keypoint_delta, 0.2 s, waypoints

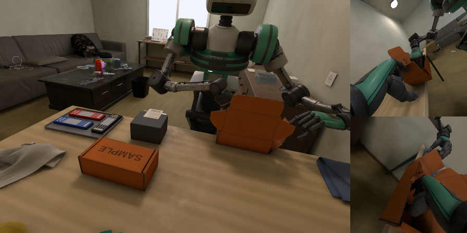R 284 395 613, -5 97 -26, 97 -2 -24, 18, tips 13 25 123, 14 73 125, 6 43 73, -10 41 64, -22 40 58. L 484 325 567, -61 79 9, 79 61 -2, 43, tips 15 -7 124, 15 -87 126, 6 -44 74, -10 -40 66, -21 -39 60. Base. Camera 412, 4 46 88, 100 -8 0

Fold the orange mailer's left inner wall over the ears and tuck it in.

R498511499490501505503502501t502494501i501501501m500500500r500500500l500500500 L484492497507505489500501509t500500500i500499499m500500501r500500500l500500500
